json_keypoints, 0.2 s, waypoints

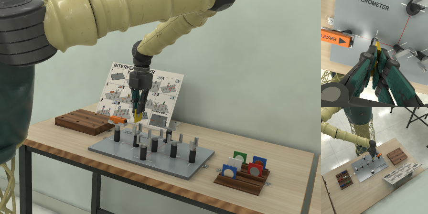R 688 -12 169, 0 0 -100, 24 -97 0, 5. Base. Camera -358 -963 590, 75 60 -28, 64 -76 9
{"arm": {"points": [688.5, -12.3, 289.3, 685.2, -0.1, 169.3, 691.3, -24.5, 169.3]}, "base": [0.0, 0.0, 0.000]}

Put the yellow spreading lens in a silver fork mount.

{"arm": {"points": [688.3, -11.7, 264.3, 685.9, -2.6, 144.3, 690.6, -22.0, 144.4]}, "base": [-0.2, 0.0, -0.001]}
